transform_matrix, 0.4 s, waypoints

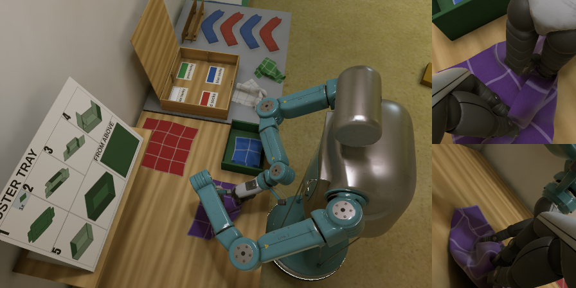R 386 152 88, 15 5 -99, 93 33 15, 0, tips 15 38 126, 21 50 126, 5 49 125. L 453 192 45, -33 50 -80, -8 83 55, 0, tips 15 -43 126, 22 -52 126, 6 -50 126. Base. Camera 358 618 1256, 13 -50 -85, -97 -25 0
right matrix: -0.334 0.931 0.146 0.386 0.943 0.330 0.049 0.152 -0.002 0.154 -0.988 0.088; gripper: 0.000; thumb: 0.015 0.038 0.126; index: 0.021 0.050 0.126; middle: 0.005 0.049 0.125
left matrix: -0.942 -0.076 -0.325 0.453 -0.240 0.832 0.501 0.192 0.232 0.550 -0.802 0.045; gripper: 0.000; thumb: 0.015 -0.043 0.126; index: 0.022 -0.052 0.126; middle: 0.006 -0.050 0.126
base: 0.000 0.000 0.000

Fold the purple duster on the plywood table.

right matrix: -0.334 0.931 0.146 0.386 0.942 0.331 0.049 0.152 -0.003 0.154 -0.988 0.088; thumb: 0.019 0.072 0.110; index: 0.019 0.029 0.116; middle: 0.005 0.041 0.120
left matrix: -0.920 -0.236 -0.313 0.451 -0.353 0.847 0.398 0.207 0.171 0.476 -0.862 0.061; thumb: 0.019 -0.077 0.110; index: 0.019 -0.029 0.115; middle: 0.005 -0.038 0.119
base: -0.001 0.000 0.000
